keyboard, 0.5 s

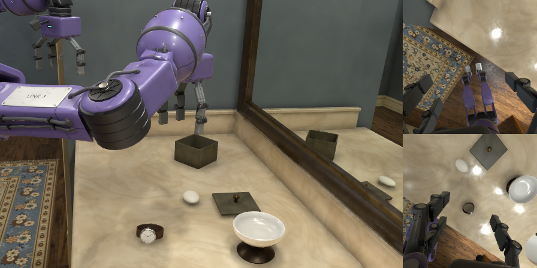R -20 310 925, 0 100 1, 68 0 -74, 88. L -405 276 1237, 0 100 0, 87 0 -49, 128. Camera 584, 2 34 94, 100 -6 0

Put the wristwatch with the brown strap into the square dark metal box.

R> a41 f83 s62 e23 x3
